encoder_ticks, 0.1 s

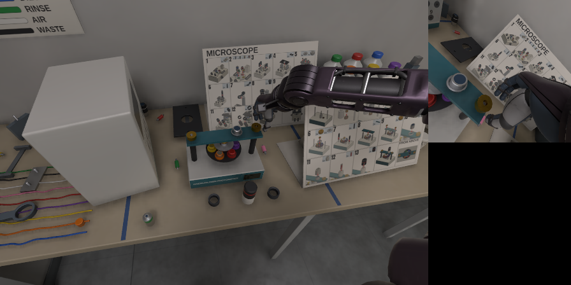R joints 112 61 -120 111 64 -52 59, 526 -243 168, 0 0 -100, 100 3 0, 35, tips 13 14 104, 20 62 105, 5 62 105, -8 34 55, -18 33 49. Torso joints 645. Base. Head -12 48. Camera 127 -19 564, 66 -14 -74, -21 -98 0
3322,2744,678,3309,2779,1451,2716,35,13,14,104,20,62,105,5,62,105,-8,34,55,-18,33,49,645,0,0,2048,1912,2593

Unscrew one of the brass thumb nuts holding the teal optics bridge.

3328,2766,681,3364,2754,1426,2747,31,11,18,105,20,61,105,5,62,105,-9,33,54,-18,33,49,645,0,0,2048,1913,2593
